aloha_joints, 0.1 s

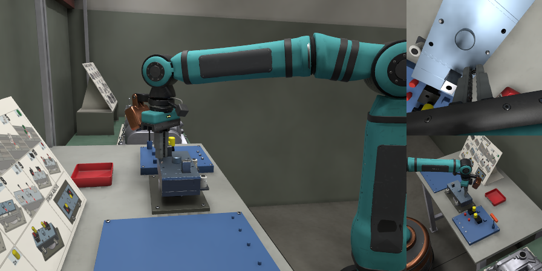R joints 9 -3 100 -1 82 19, 622 -90 984, 0 -1 -100, 47 88 -1, 8. Camera 450 753 1241, 7 -97 -23, -100 -8 3
[0.155, -0.050, 1.751, -0.010, 1.435, 0.331, 0.08]

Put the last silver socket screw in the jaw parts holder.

[0.160, -0.050, 1.751, 0.003, 1.439, -0.269, 0.00]
